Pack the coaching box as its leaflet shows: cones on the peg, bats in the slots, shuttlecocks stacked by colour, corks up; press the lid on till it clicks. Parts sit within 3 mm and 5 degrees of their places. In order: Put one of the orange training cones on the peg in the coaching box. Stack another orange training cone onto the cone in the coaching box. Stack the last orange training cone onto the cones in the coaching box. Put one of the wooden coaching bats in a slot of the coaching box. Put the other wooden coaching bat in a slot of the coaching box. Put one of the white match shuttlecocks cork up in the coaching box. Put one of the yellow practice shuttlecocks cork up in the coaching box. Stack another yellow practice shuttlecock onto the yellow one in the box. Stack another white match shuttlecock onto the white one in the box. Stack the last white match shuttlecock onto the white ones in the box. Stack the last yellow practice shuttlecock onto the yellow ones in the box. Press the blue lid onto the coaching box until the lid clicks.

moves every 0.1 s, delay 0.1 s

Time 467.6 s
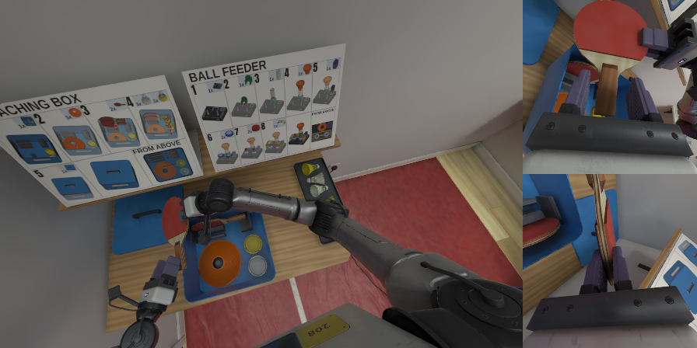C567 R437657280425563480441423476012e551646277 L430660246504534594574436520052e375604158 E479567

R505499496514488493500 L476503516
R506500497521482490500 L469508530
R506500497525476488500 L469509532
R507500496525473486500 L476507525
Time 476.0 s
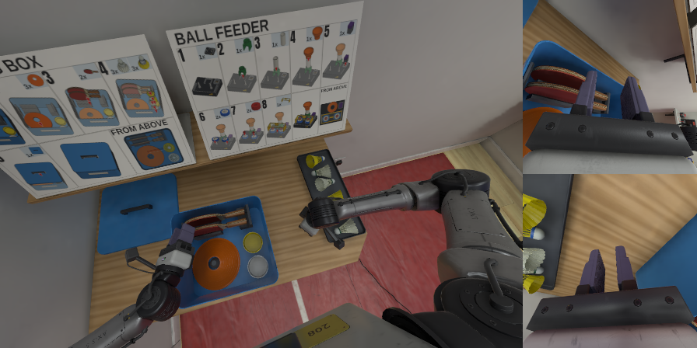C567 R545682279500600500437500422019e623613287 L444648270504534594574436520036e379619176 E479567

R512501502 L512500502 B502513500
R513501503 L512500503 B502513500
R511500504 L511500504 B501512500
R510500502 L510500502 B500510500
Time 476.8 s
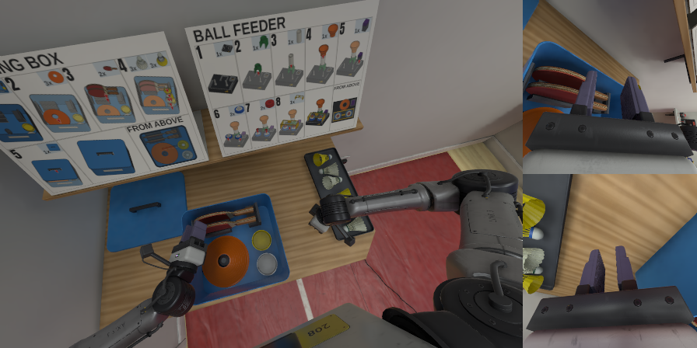C567 R552682281500600500437500422019e629608284 L451648272504534594574436520036e384627180 E479567

hold
hold
hold
hold
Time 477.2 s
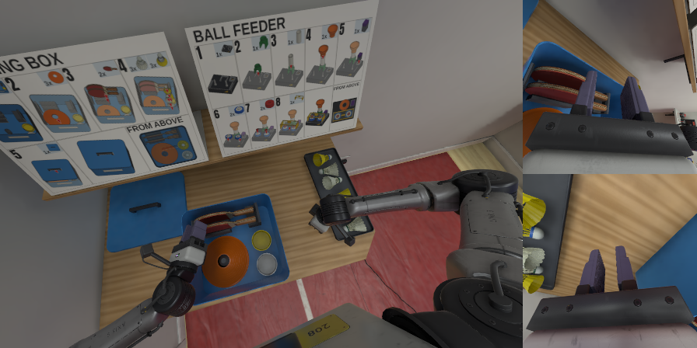C567 R553682281500600500437500422019e629608285 L452648272504534594574436520036e384627180 E479567

hold
L503501500499500496500
L509503500496500490500
L516506500493500482500
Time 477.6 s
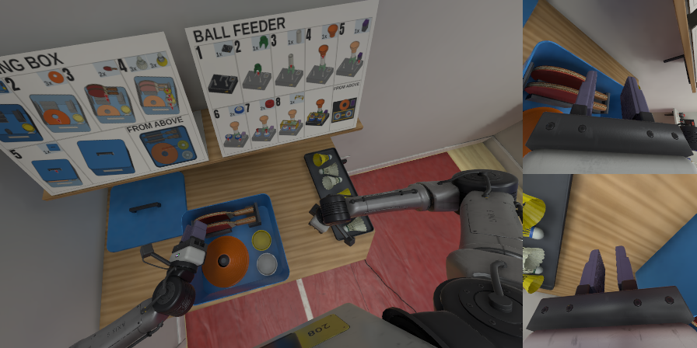C567 R552682281500600500437500422019e629608285 L452648272505535594572434520036e384627180 E479567

L523507500490500473500
L529507499487500466500e506507508
L534505498484499460500e507508511
L539501497480498456500e509510511
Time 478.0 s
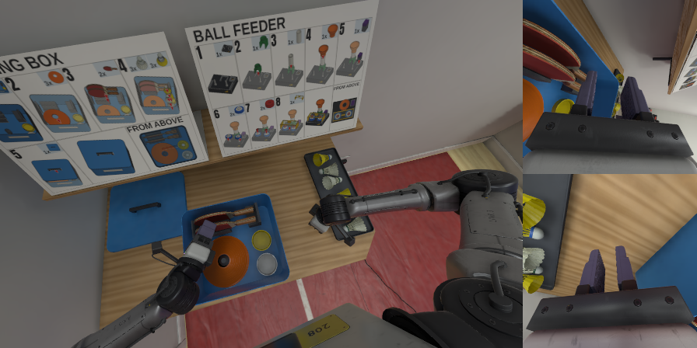C567 R552682281500600500437500422019e629608285 L461651272520543588544416531036e387630182 E479567

L542497495477498454500e510511511
L543491493475498453500e510510511
L541487492474497453500e511510511
L538482493474498455500e511510511
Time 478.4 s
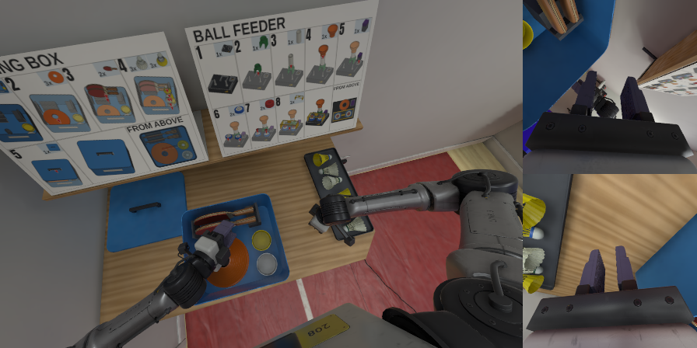C567 R553682281500600500437500422019e629608285 L479650270548546575483422560036e391635187 E479567

L534480494474499459500e510509511
L529479494476499465500e509507510
L522481495479500471500
L516485496484500478500
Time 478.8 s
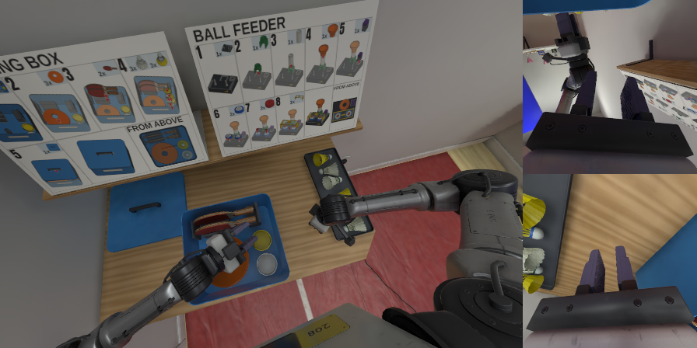C567 R553682281500600500437500422019e629608285 L494642268571535561446472579036e396639191 E479567

L510489498489500485500
L505494499494500492500
hold
L500500500
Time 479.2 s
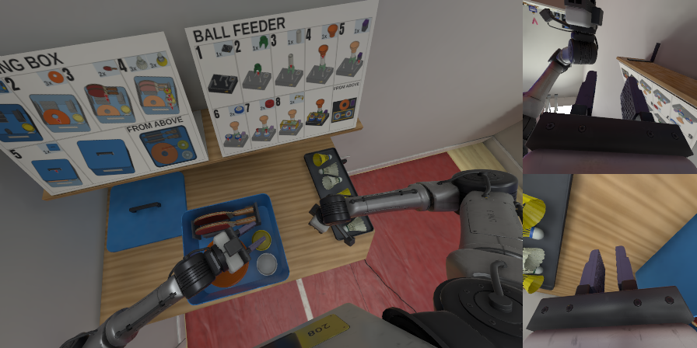C567 R553682281500600500437500422019e629608285 L499637267579527555442500582036e398640193 E479567

hold
hold
R509502501500503500540 L500500500501501500500
R519504502499508500540 L501500500
R526505502498518501540
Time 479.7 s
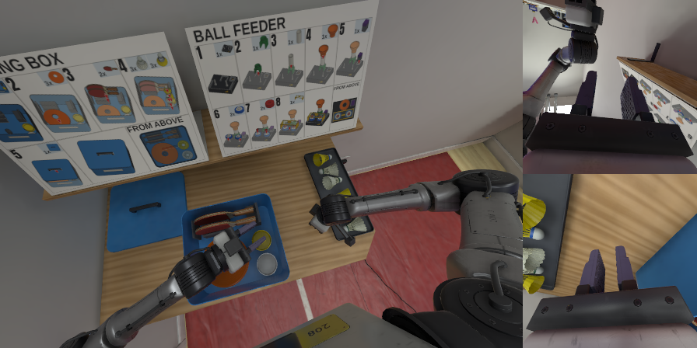C567 R554683281500600500436500423019e630607284 L499637267579526555443500582036e398640193 E479567

R529506502497528501540
R529506502496537501540 L500500500500500501500
R528506503495542501540
R529506503495543500536
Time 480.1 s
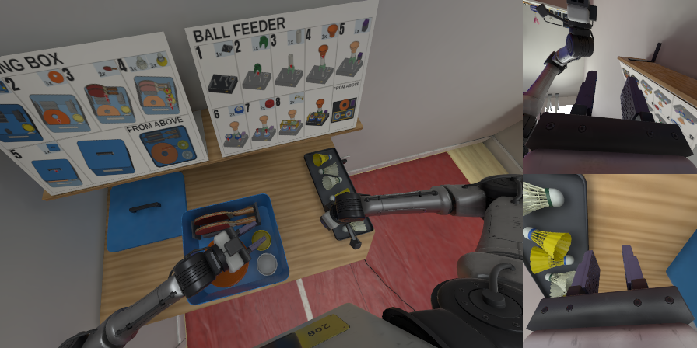C567 R565685282498600496411496454038e638601278 L499637266579527555443500582036e398640193 E479567

R529506502494543499500
R529506502494542498500
R528506503494542498500
R528505502493543498500
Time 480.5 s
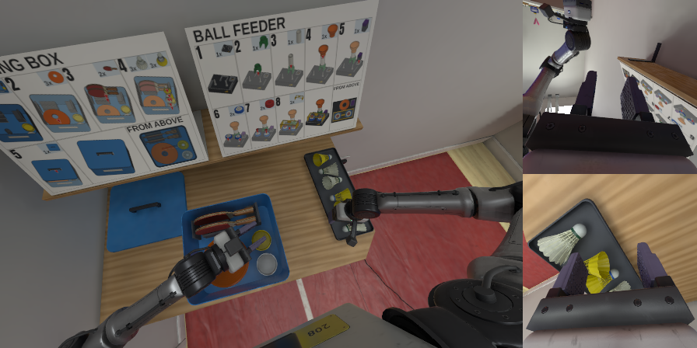C567 R578688283495599490401496517074e645593273 L499637267579527555443499582036e398640194 E479567

R529504501492543497500
R529505502492542496500
R528507501492541495500
R528509500493537495500
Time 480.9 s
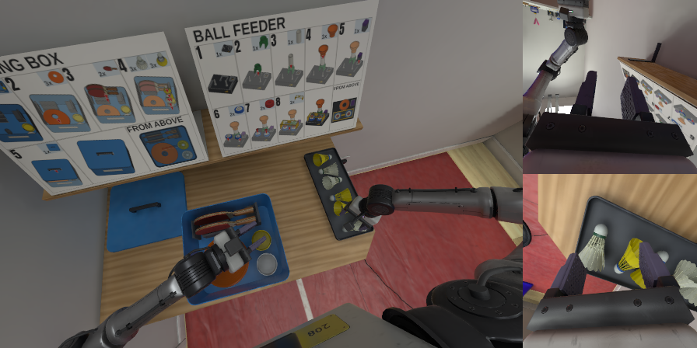C567 R590690284491598484431506573074e648587269 L499637267579527555443499582036e398640194 E479567

R527509501494530496500
R524508501496519497500
R519507501498509498500
R511504500
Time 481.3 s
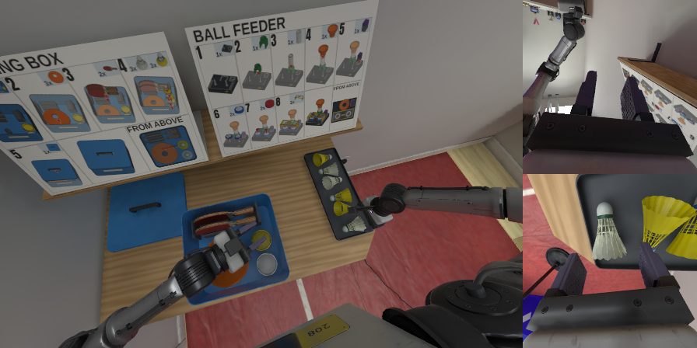C567 R602694284488597480470516594074e650584268 L499637267579527555443499582036e398640194 E479567

R504501500500501500500
hold
hold
R499508497500503500500
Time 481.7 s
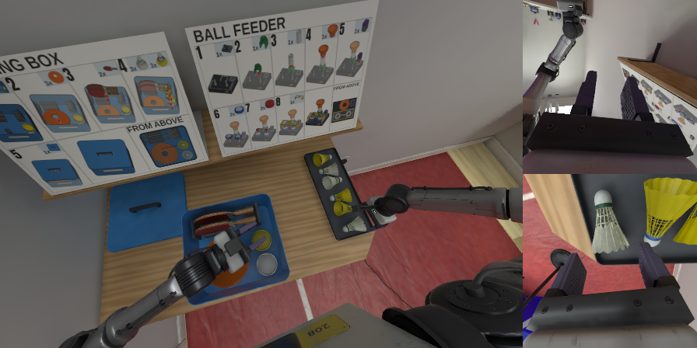C567 R605695284488597479474517595074e650583267 L499637267579527555443499582036e398640194 E479567

R499516494500505500500
R498520494500504500500
R497519495e495514504
R498516497
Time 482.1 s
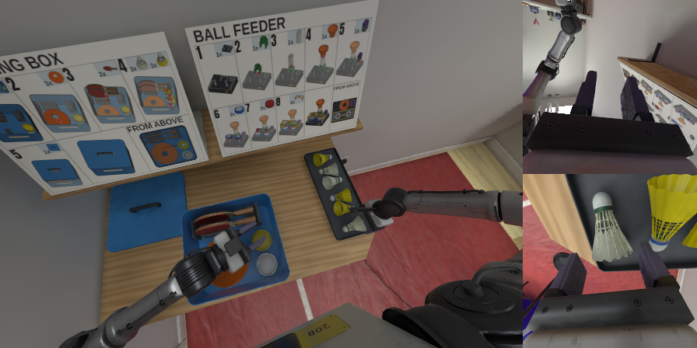C567 R604700283487597480478517596074e649587268 L499637267579527555443499582036e398640194 E479567

R498512498
R499509498
R499507498
hold
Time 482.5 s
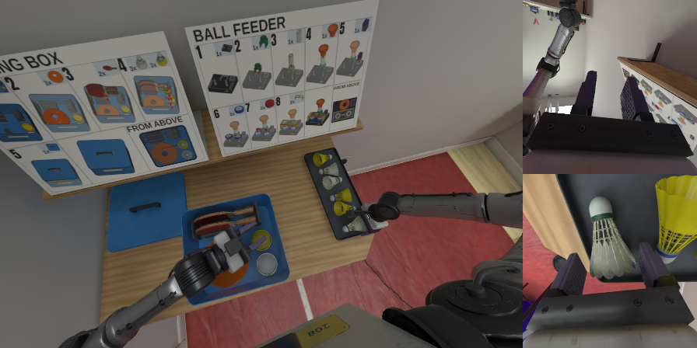C567 R603706282487597480479517596074e647592269 L499637267579527555443499582036e398640194 E479567

hold
R501500500500500500497
R500500500500500500496
hold
hold
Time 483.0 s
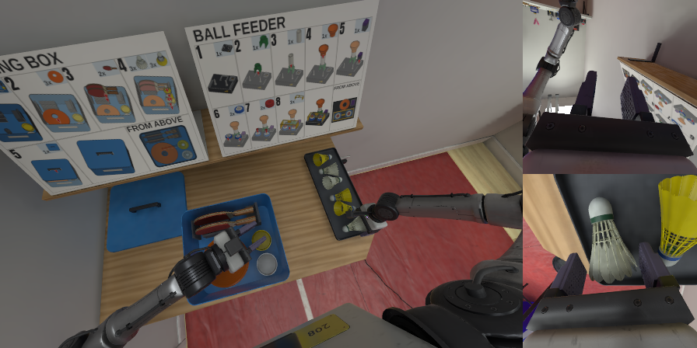C567 R603707281487597480479517596074e647592269 L499637267579527555443499582036e398640194 E479567

R500500500500500500497
hold
R500500500500500500497
hold
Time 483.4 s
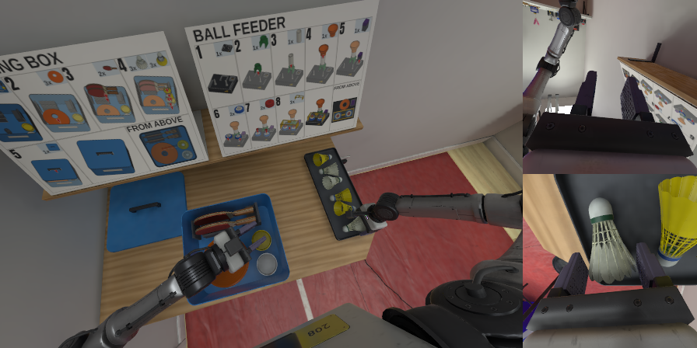C567 R603707281487597480479517596068e647592269 L499637267579527555443499582036e398640194 E479567

R500500500500500500497
hold
hold
R500500500500500500496
R500500500500500500509
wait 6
R500487501
R499472502
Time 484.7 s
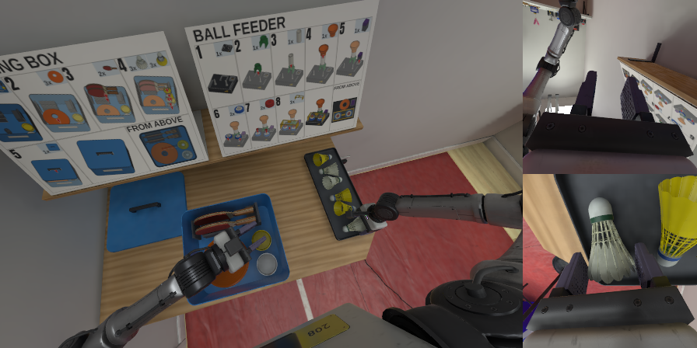C567 R603707281487597480478517596064e647592269 L499637267579527555443499582036e398640194 E479567

R494457504499500502500
R485448503498499504500
R468451501496496510500
R451459498494494515500
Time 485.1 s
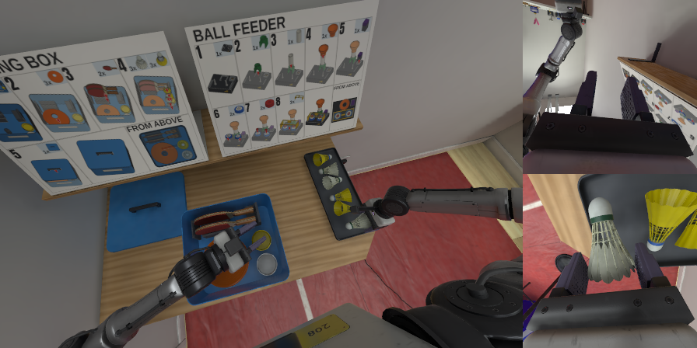C567 R600690282485597479478517596064e650580267 L499637267579527555443499582036e398640194 E479567

R439468496492493519500
R434474495492493522500
R432476496493493524500
R433476496493493524500
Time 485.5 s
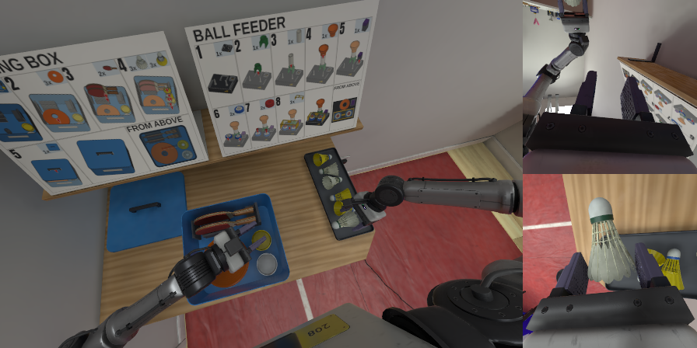C567 R577675281463587467464519591064e649581269 L499637267579527555443499582036e398640194 E479567

R434476496493493524500
R434476495494494524500e481531516
R435475496495495523500
R435475496496496523500
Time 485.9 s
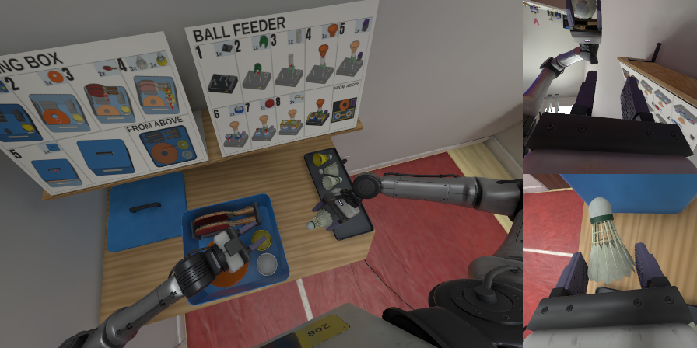C567 R548665279440566455449512585064e643594275 L499637267579527555443499582036e398640194 E479567

R438477496496497520500
R442478497497498515500
R455483499499499509500
R470489499500500504500
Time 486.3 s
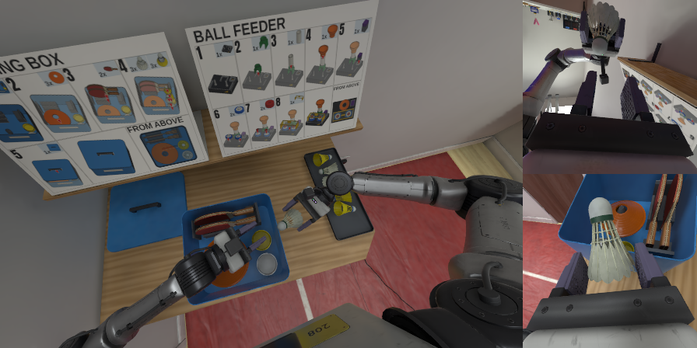C567 R522655277427544448443502582064e631610282 L499637267579527555443499582036e398640193 E479567

R487495499
hold
R500500500
hold
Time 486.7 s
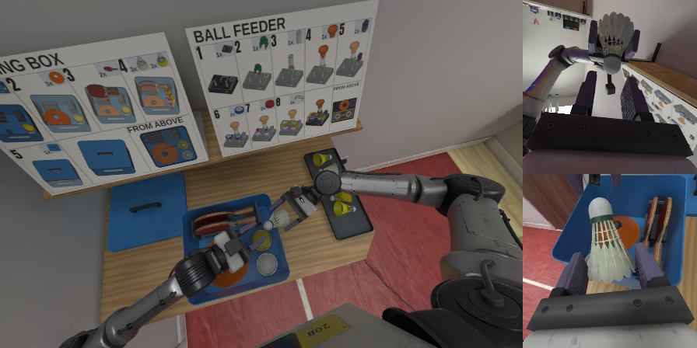C567 R514652277426542448443500582064e626614284 L499637267579527555443499582036e398640193 E479567

L501500501
L507502505500500499500
L513503509501500499500
L515504511
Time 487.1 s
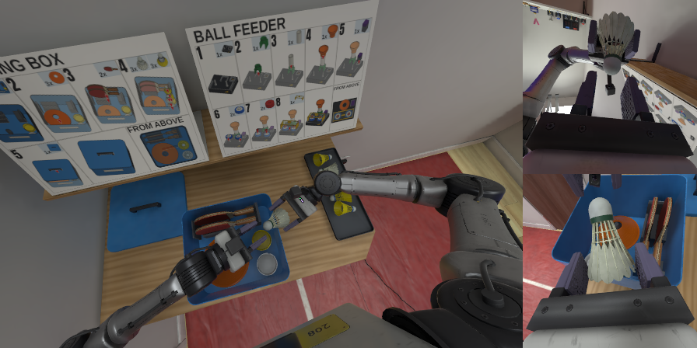C567 R513652277425542448443500582064e626614284 L500637267579526555443500582036e399641194 E479567

L514504510
L511504507
L508503505
L507502504
